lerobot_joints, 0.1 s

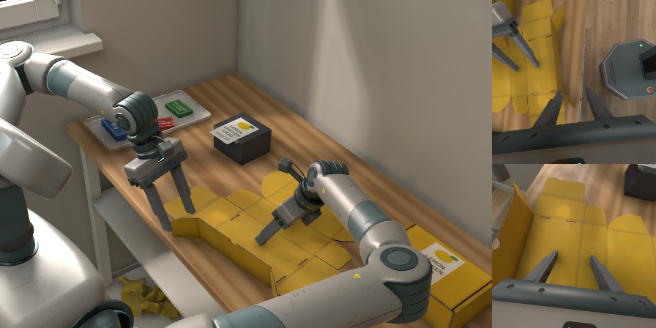R joints 93 27 -99 88 -71 56 -35, 660 -1 19, 0 50 -86, 100 -1 0, 80. L joints 103 48 -93 132 -84 70 -6, 475 123 98, 12 -32 -94, -99 -1 -12, 58. Torso joints 537. Base. Camera -234 -704 1034, 60 54 -59, 68 -73 3
{"right_j1.pos": 92.9, "right_j2.pos": 27.2, "right_j3.pos": -99.0, "right_j4.pos": 88.4, "right_j5.pos": -70.5, "right_j6.pos": 56.4, "right_j7.pos": -34.8, "right_grip.pos": 63, "left_j1.pos": 103.2, "left_j2.pos": 48.0, "left_j3.pos": -93.0, "left_j4.pos": 132.1, "left_j5.pos": -84.0, "left_j6.pos": 70.1, "left_j7.pos": -5.8, "left_grip.pos": 45, "t1.pos": 537.0, "forward.pos": 0.0, "left.pos": 0.0, "turn_left.pos": 0.0}

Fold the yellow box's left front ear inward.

{"right_j1.pos": 92.3, "right_j2.pos": 26.8, "right_j3.pos": -99.6, "right_j4.pos": 88.3, "right_j5.pos": -71.2, "right_j6.pos": 56.0, "right_j7.pos": -34.7, "right_grip.pos": 64, "left_j1.pos": 99.7, "left_j2.pos": 61.5, "left_j3.pos": -92.2, "left_j4.pos": 135.4, "left_j5.pos": -76.5, "left_j6.pos": 65.3, "left_j7.pos": -17.5, "left_grip.pos": 45, "t1.pos": 536.3, "forward.pos": -0.1, "left.pos": -0.1, "turn_left.pos": 0.0}
